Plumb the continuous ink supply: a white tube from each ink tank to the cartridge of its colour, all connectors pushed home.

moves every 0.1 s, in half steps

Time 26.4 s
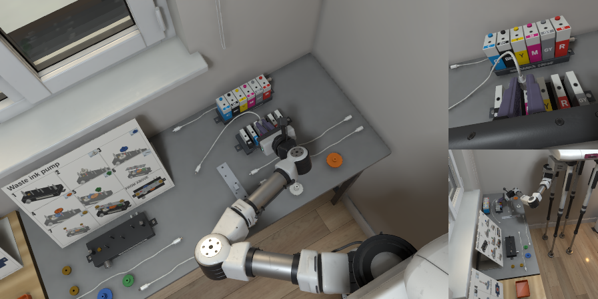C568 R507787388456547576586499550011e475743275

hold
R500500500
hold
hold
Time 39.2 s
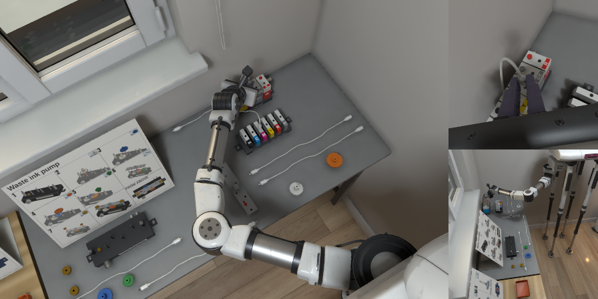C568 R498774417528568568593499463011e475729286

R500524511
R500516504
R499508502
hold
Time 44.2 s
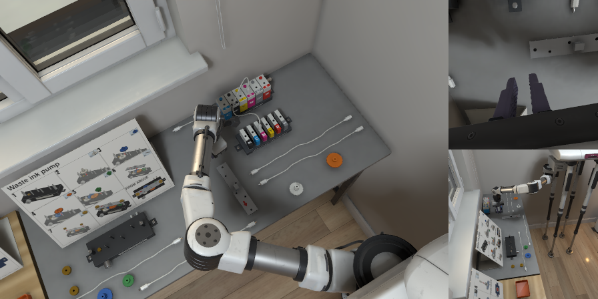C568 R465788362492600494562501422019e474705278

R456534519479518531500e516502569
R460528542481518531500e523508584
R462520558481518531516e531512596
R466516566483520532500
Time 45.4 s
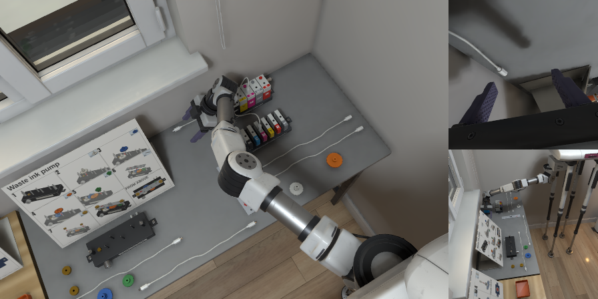C568 R445800389440577479535501406082e492718320

hold
hold
hold
R496504500
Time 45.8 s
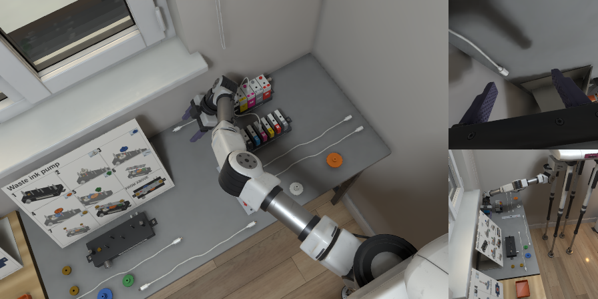C568 R444801389440577479535501406082e492718320

R491510501
R485520500500502500500
R478528500
R472532500501502498500
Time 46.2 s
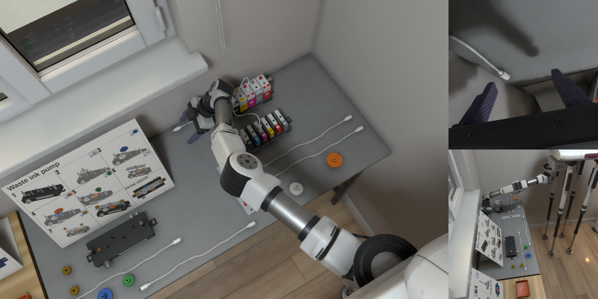C568 R441804389440577479534501406082e492721320

R470534499
R474530496500502500500
R481524495
R486516497
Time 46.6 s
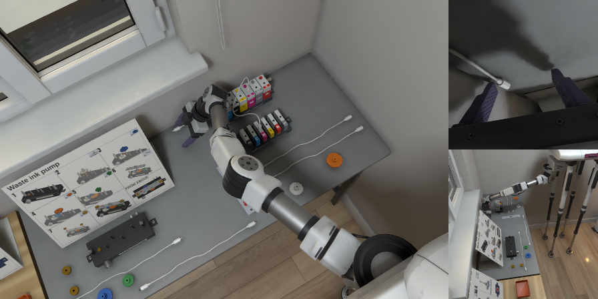C568 R435811388440578480533501406082e493727321

R493510497e497520497
hold
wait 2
R498502499500500500460
R498502499500500500460
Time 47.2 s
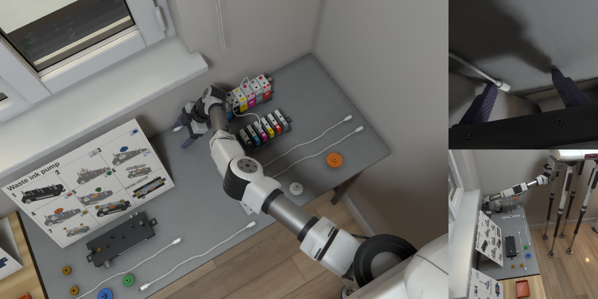C568 R435812388440577480533501406082e493730321

R500502500500500500460
R500502500500500500460
R499502502500500500460
R499502502500500500460
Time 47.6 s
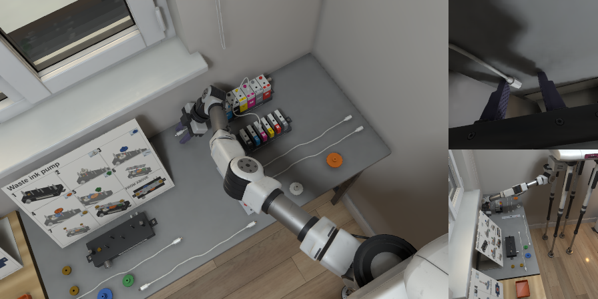C568 R435812388440577479533501406036e493730321

R501502498500500500464
hold
hold
hold
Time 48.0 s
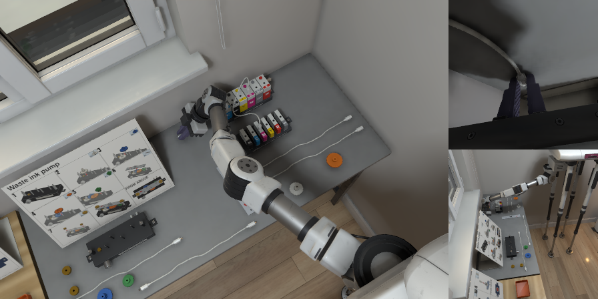C568 R435812388440577479533501406012e493730321

hold
hold
R500502500500500500510
R500502500500500500507
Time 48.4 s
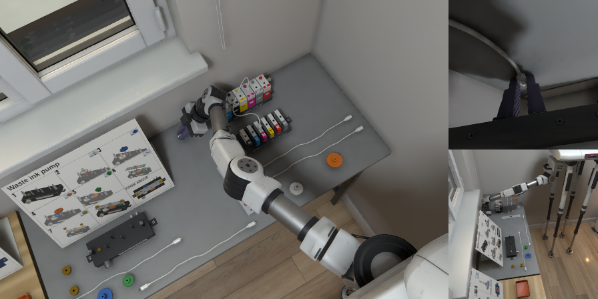C568 R435812388440577479533501406012e493730321

hold
hold
hold
hold
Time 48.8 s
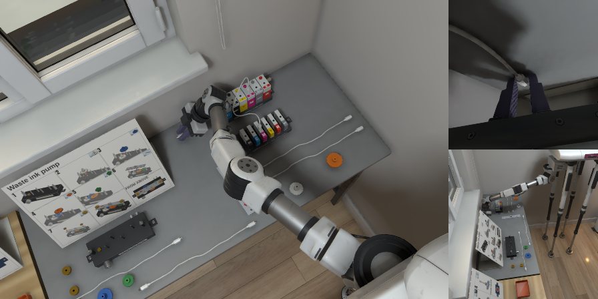C568 R435812388440577479533501406018e493730321

R502500501
R506498500
R510498502
R508498501
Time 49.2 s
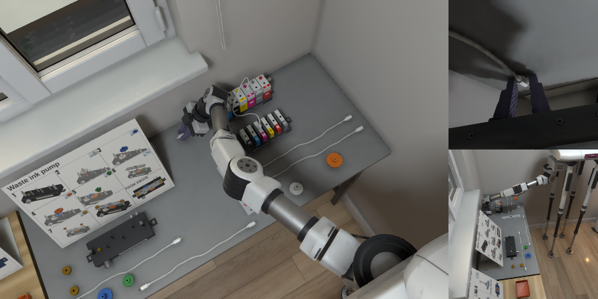C568 R436812388440577479533501406019e493729321

R506500502
R502502501
R502502501500500500481
R500502500
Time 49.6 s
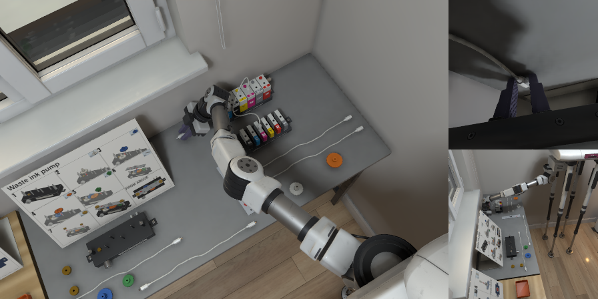C568 R437812389440577479533501406019e493729321

hold
hold
hold
hold
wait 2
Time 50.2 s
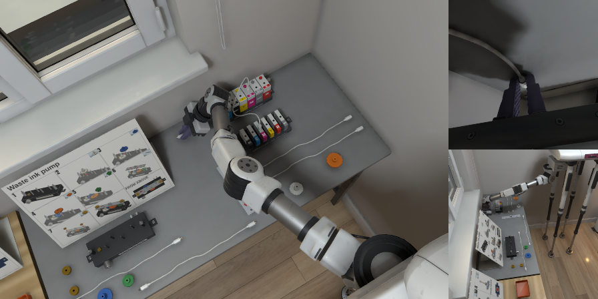C568 R437812389440577479533501406012e493730321

R502496494
R506490490
R510478480
R516468470501500498500
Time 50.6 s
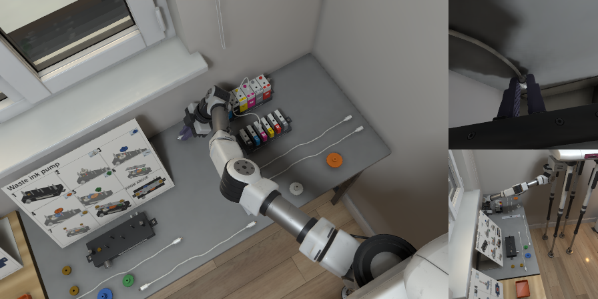C568 R438810387440577480533501406012e490726318

R524456460501498496500
R531446459502494494500
R538432459501490492500e476434456
R543422461503486488500e481434460
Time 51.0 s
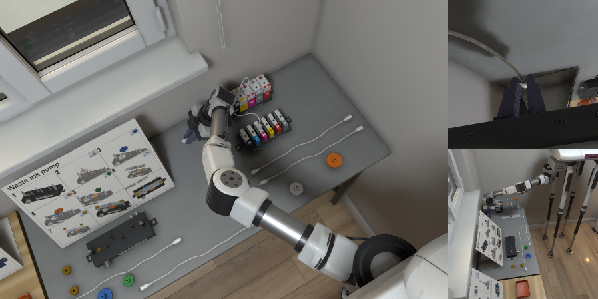C568 R445798378443580479536501407012e484715308

R547414463504482484500e484436457
R549412463507480483500e487438456
R549408463507480483500
R549408463507480483500
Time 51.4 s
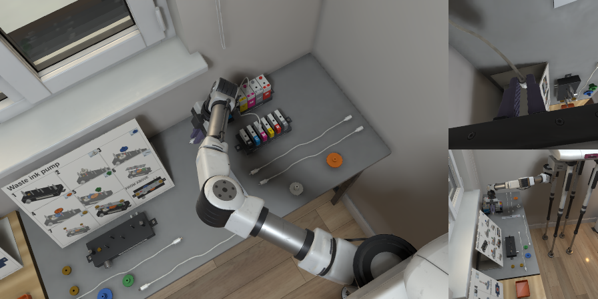C568 R455779370455586477548501412012e481701298

R549408463507480483500
R551408464508480484500e499444452
R551408464508480484500
R549408463508480484500
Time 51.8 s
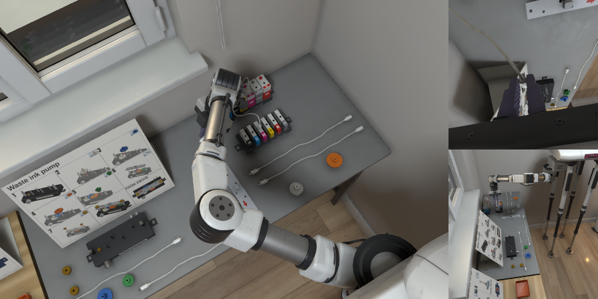C568 R464762364466591477558501419012e480690287

R549408463510480485500e505454450
R549408463510480487500e509452450
R551408464510480487500e503472449
R551408464512480485500e496490449
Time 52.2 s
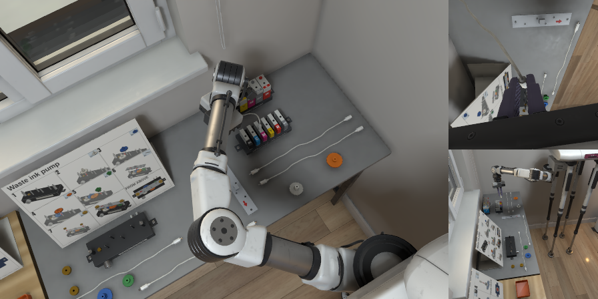C568 R476740355479596480570501429012e481682276

R547408463512480485500
R547408463511482487500
R549408463511482487500e515466452
R549408463513480488500e517464451
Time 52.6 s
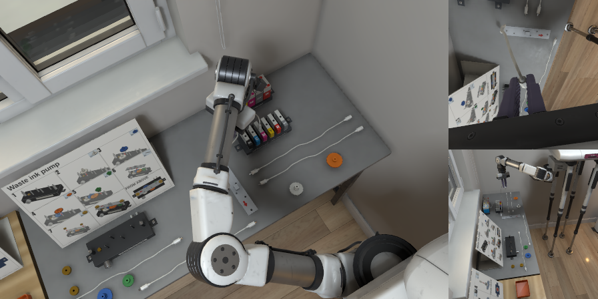C568 R485723348489598487578501438012e483677265

R552414467513480488500e515474456
R554424476513482488500e501498475
R560448496513482488500e497506492
R567472516515480489500
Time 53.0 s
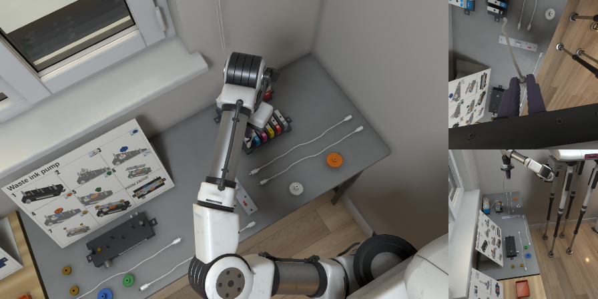C568 R496706342497600496586500449012e484674259

R576496536514480491500e494510526
R583512552514482492500e487522544
R584524561516482493500e484532556
R582526560518482492500e488532558
